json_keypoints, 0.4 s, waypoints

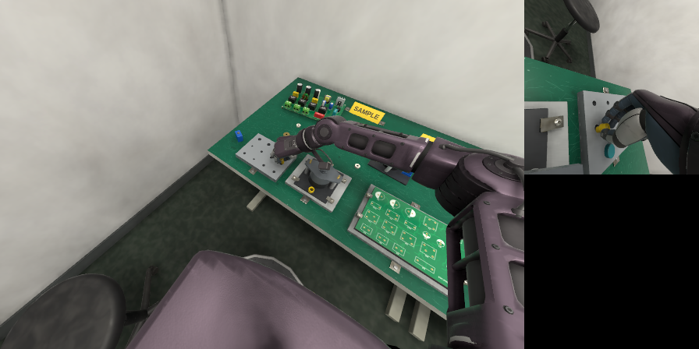R 455 160 796, 29 18 -94, -53 85 0, 7, tips 13 29 104, 21 47 106, 6 49 106, -8 34 52, -18 33 47. Base. Camera 112 35 1261, 47 28 -84, 51 -86 0
{"arm": {"points": [421.1, 138.7, 909.0, 462.6, 149.1, 796.1, 448.4, 171.5, 796.0], "thumb": [12.8, 29.0, 104.0], "index": [20.9, 47.2, 105.5], "middle": [6.0, 49.1, 105.7], "ring": [-8.4, 33.5, 52.5], "little": [-17.5, 33.2, 47.0]}, "base": [0.0, 0.0, 0.000]}

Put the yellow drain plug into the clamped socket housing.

{"arm": {"points": [409.8, 118.7, 986.2, 451.0, 127.1, 873.4, 442.4, 145.1, 873.4], "thumb": [13.7, 38.0, 101.2], "index": [19.1, 42.5, 104.0], "middle": [5.3, 41.5, 102.3], "ring": [-8.3, 33.5, 49.9], "little": [-17.4, 33.2, 44.2]}, "base": [0.2, 0.1, 0.000]}
